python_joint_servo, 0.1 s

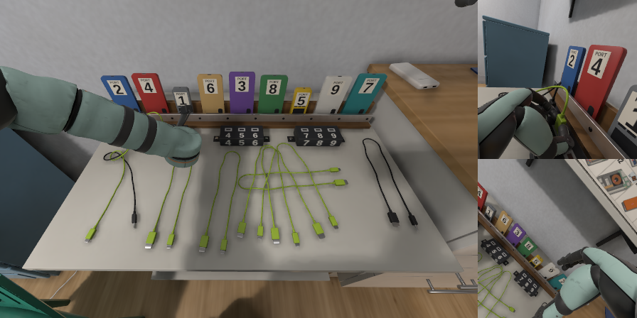R joints 141 77 -71 102 -124 122 -165, 496 -190 396, 0 0 -100, 100 0 0, 81, tips 13 -10 103, 18 89 104, 3 90 105. L joints 120 41 -127 95 -164 99 -5, 687 221 39, 84 1 -53, -1 -100 -4, 5, tips 17 -26 90, 15 -51 91, 6 -38 53. Torso joints 118. Base. Head 0 33. Camera 239 -1 433, 63 0 -77, 0 -100 0
right.servo_j([2.461, 1.345, -1.238, 1.774, -2.163, 2.130, -2.879])
right.gripper.move(0.081)
right.move_thumb(0.013, -0.010, 0.103)
right.move_index(0.018, 0.089, 0.104)
right.move_middle(0.003, 0.090, 0.105)
left.servo_j([2.092, 0.719, -2.215, 1.656, -2.861, 1.736, -0.085])
left.gripper.move(0.005)
left.move_thumb(0.017, -0.026, 0.090)
left.move_index(0.015, -0.051, 0.091)
left.move_middle(0.006, -0.038, 0.053)
torso.move(0.118)
base.move(0.000, 0.000, 0.000)
head.move(-0.001, 0.575)

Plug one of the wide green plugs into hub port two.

right.servo_j([2.464, 1.346, -1.237, 1.776, -2.163, 2.132, -2.879])
left.servo_j([2.103, 0.725, -2.221, 1.685, -2.862, 1.750, -0.079])
left.gripper.move(0.009)
left.move_thumb(0.017, -0.024, 0.091)
left.move_index(0.015, -0.054, 0.091)
